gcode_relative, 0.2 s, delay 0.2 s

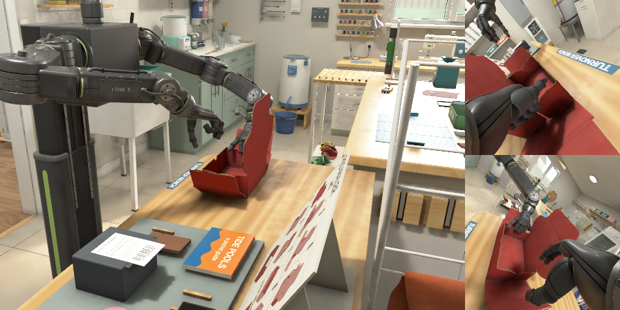R 481 -164 184, 12 16 -98, 55 81 20, 55, tips 13 6 104, 20 73 105, 5 74 105, -9 34 55, -18 33 50. L 508 121 39, -2 -2 -100, 1 100 -2, 0, tips 54 -80 67, 19 -41 59, 5 -42 62, -10 -38 58, -24 -38 51. Base. Camera 879 -1169 535, -29 89 -34, 95 31 2

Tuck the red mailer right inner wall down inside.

T1 G91 G1 X2.1 Y-30.1 Z-13.4 A2.5 B-1.2 C2.3 S55.6
T2 G91 G1 X0.0 Y-0.4 Z0.1
